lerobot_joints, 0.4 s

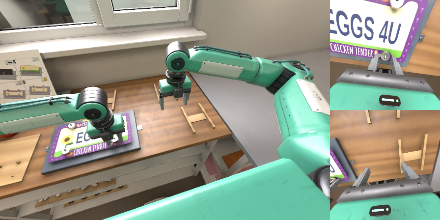R joints 83 43 -76 118 89 -100 74, 499 -167 117, 1 0 -100, 0 -100 0, 92. L joints 86 35 -91 125 85 -89 89, 434 96 51, 0 0 -100, 0 -100 0, 36. Torso joints 514. Base. Head -16 48. Camera 130 -21 523, 64 -19 -75, -28 -96 0
{"right_j1.pos": 83.1, "right_j2.pos": 43.4, "right_j3.pos": -76.5, "right_j4.pos": 117.6, "right_j5.pos": 89.1, "right_j6.pos": -100.2, "right_j7.pos": 73.7, "right_grip.pos": 84, "left_j1.pos": 86.0, "left_j2.pos": 35.4, "left_j3.pos": -91.4, "left_j4.pos": 124.8, "left_j5.pos": 84.9, "left_j6.pos": -88.7, "left_j7.pos": 89.3, "left_grip.pos": 33, "t1.pos": 513.8, "forward.pos": 0.0, "left.pos": 0.0, "turn_left.pos": 0.0, "pan.pos": -16.1, "tilt.pos": 48.1}

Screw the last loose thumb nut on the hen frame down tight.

{"right_j1.pos": 83.1, "right_j2.pos": 43.4, "right_j3.pos": -76.5, "right_j4.pos": 117.6, "right_j5.pos": 89.1, "right_j6.pos": -100.2, "right_j7.pos": 73.7, "right_grip.pos": 84, "left_j1.pos": 86.0, "left_j2.pos": 35.5, "left_j3.pos": -91.3, "left_j4.pos": 123.5, "left_j5.pos": 85.0, "left_j6.pos": -88.7, "left_j7.pos": 88.0, "left_grip.pos": 33, "t1.pos": 513.7, "forward.pos": -0.1, "left.pos": -0.1, "turn_left.pos": 0.0, "pan.pos": -16.1, "tilt.pos": 48.0}
